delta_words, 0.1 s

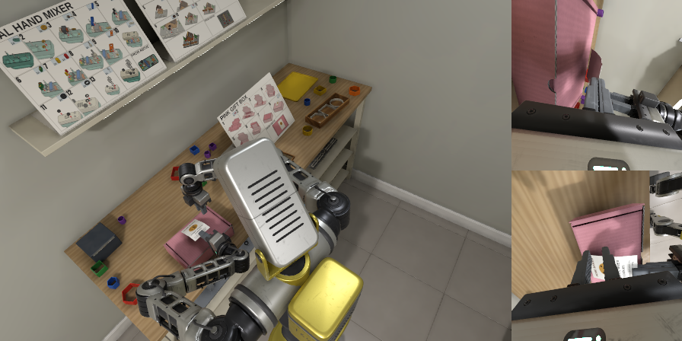R -310 989 705, 0 100 0, 75 0 -66, 20. L -300 1013 606, -73 21 65, -16 -98 14, 0. Base. Camera 1133, -7 74 67, 100 10 0

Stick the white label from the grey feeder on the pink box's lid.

R left 28 down 15 near 30 L right 4 down 14 near 3 tipaway 0 B500500500
